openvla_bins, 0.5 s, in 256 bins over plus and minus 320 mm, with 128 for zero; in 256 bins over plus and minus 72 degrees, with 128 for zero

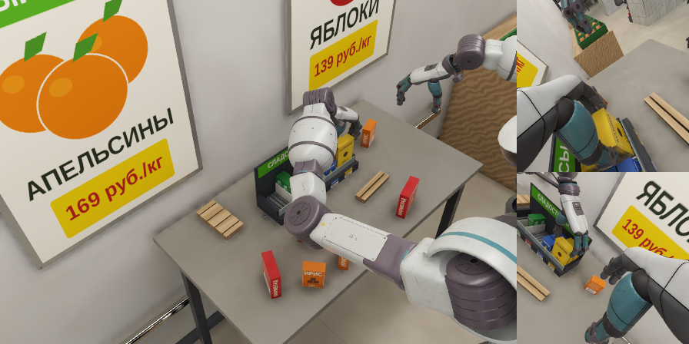R 547 -235 1710, 5 71 70, -85 -34 40, 97, tips 21 -1 153, 34 117 155, 9 117 155. L 303 -113 1775, 5 71 70, -75 50 -44, 77, tips 21 -8 153, 33 -106 155, 9 -106 154. Base. Camera 1338, -5 -71 -70

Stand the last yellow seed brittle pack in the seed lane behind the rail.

128 128 128 128 128 128 208 128 128 128 128 128 128 128 128 128 129 136 135 129 129 127 135 128 128 128 128 128 128 128 128 128 128 128 128
